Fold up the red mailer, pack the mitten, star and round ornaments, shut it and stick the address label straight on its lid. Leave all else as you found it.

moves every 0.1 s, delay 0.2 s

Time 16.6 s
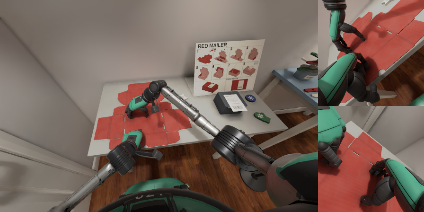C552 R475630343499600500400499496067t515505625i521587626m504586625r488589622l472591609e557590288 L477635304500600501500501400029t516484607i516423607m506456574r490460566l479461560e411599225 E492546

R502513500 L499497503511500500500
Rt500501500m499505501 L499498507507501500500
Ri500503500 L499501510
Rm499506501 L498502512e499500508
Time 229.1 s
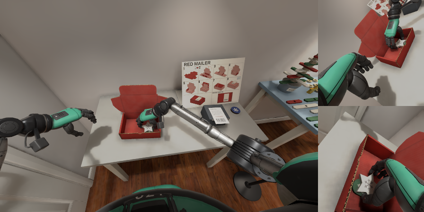C549 R485645345500600500401500517060t515510624i521584625m504586626r487584622l473585609e569591286 L421609322510598515446518418053t515487624i521419625m504419625r487419622l473417609e404595219 E492546

R500496500
R500490500
R500477500
R500464500
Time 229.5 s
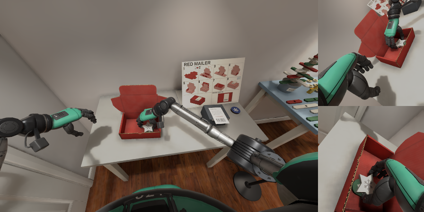C549 R485644345500600500401500517058t515510624i521583626m504583626r487584622l473585609e569591286 L421609322510598515446518418053t515487624i521419625m504419625r487419622l473417609e404595219 E492546

R500456501
R501458501
R500473500
hold
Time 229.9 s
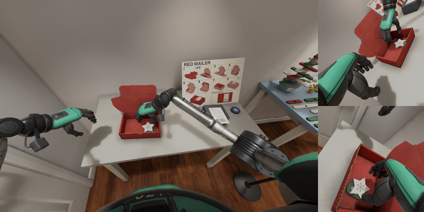C549 R485629345500600500401499517058t515510624i521583626m504583626r487584622l473586609e571589288 L421609322510598515446518418053t515487624i521419625m504419625r487419622l473417609e404595219 E492546

R500499500
hold
hold
hold
R529497499500516500500t500495500i500506500m500506500r500505500l500503500
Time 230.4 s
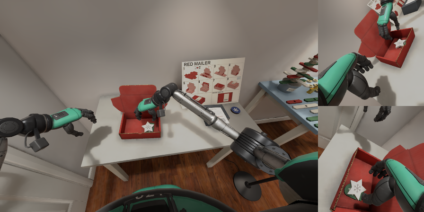C549 R485625345500600500401500517058t515510624i521583626m504583626r487584622l473586609e572588290 L421609322510598515446518418053t515487624i521419625m504419625r487419622l473417609e404595219 E492546

R559494498500533501500t500489500i500511500m500511500r500511500l500507499
R577493498499540501500t500488500i500511499m500512499r500511500l500508498
R577493500499539501500l500507497
R575495505499536501500t500497500i500503500m500503500
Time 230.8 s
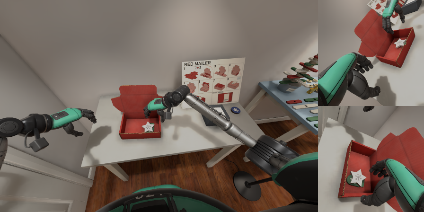C549 R500623344499600500410499544073t515503624i521591626m504591626r487592622l473591608e582588283 L421609322510598515446518418053t515487624i521419625m504419625r487419622l473417609e405595218 E492546

R574497509499533500500l499503499
R574499513499529500500
R574500516499527500500l499503499
R574501518500525500500
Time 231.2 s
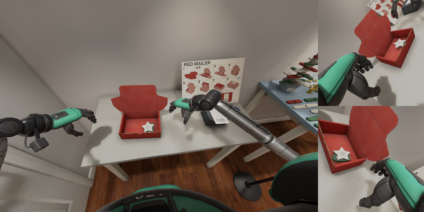C549 R530621346497600500442498581083t515498624i521596626m504596625r487596622l473595607e602583267 L421609322510598515446518418053t515487624i521419625m504419625r487419622l473417609e404595219 E492546

R574501519500525500500
R573501519499525500500
R572500519499524500500e510490488
R573500519499524500500
